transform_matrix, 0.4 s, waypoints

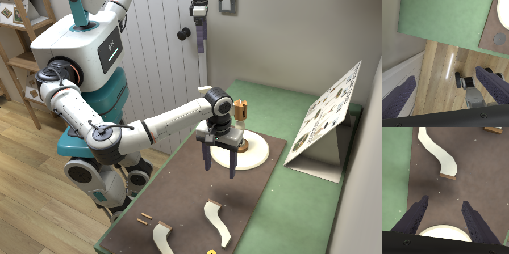R 543 -297 936, 0 0 -100, -94 35 0, 72. L 432 297 1098, 0 0 -100, 0 -100 0, 128. Base. Camera 598 -972 1652, -15 77 -62, 99 14 -8
right matrix: -0.353 -0.936 0.001 0.543 -0.936 0.353 -0.001 -0.297 0.001 -0.002 -1.000 0.936; gripper: 0.072
left matrix: 1.000 0.001 0.001 0.432 0.001 -1.000 -0.001 0.297 0.001 0.001 -1.000 1.098; gripper: 0.128
base: 0.000 0.000 0.000

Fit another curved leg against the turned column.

right matrix: -0.176 -0.984 -0.005 0.519 -0.984 0.176 -0.001 -0.368 0.002 0.005 -1.000 0.875
left matrix: 1.000 0.001 0.001 0.432 0.001 -1.000 0.000 0.297 0.001 0.000 -1.000 1.098
